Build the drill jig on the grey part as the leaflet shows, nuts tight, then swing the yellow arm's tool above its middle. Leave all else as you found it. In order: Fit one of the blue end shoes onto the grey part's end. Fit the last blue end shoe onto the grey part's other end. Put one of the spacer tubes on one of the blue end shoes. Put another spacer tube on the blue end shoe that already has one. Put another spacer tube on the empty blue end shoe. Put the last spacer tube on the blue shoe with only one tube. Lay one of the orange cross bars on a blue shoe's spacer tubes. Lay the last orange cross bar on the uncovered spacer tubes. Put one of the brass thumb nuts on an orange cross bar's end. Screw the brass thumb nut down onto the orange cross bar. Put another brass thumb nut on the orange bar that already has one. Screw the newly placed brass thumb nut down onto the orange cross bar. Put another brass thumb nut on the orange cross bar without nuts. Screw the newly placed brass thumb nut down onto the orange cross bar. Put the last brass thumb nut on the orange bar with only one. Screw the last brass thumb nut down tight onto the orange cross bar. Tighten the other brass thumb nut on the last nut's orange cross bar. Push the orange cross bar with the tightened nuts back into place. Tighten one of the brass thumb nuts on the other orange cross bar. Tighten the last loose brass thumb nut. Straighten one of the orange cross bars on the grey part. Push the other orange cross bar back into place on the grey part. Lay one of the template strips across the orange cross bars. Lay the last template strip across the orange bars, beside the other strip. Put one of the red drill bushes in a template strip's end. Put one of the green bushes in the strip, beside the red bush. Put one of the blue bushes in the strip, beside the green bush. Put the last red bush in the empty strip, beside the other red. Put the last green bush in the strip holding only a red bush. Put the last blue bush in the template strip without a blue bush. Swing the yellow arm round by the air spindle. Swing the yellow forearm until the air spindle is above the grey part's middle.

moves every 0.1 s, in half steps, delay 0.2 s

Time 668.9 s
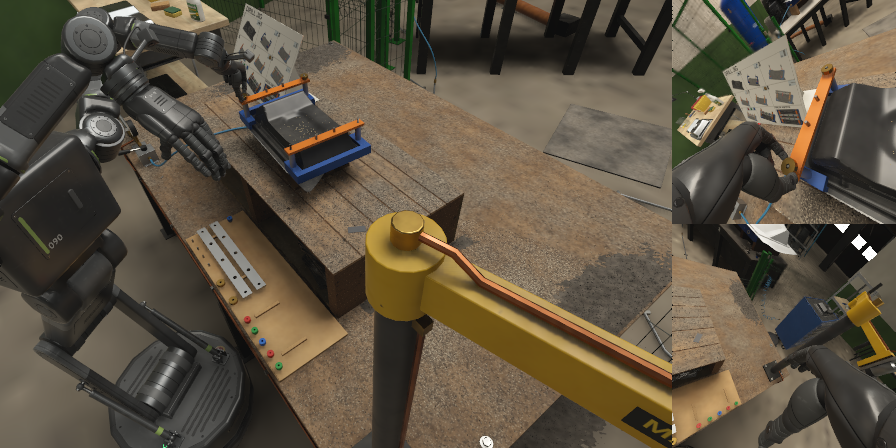C546 R431612399500600500594500466096t515488623i521606624m504606625r487607622l472604602e367593346 L415672561501600501485501401011t516471624i515434625m507455569r490458562l478459556e333612544

Lt494492498i505508498
Lt494491498i506509498
Lt494490498i505510498
Lt495489499i504510498
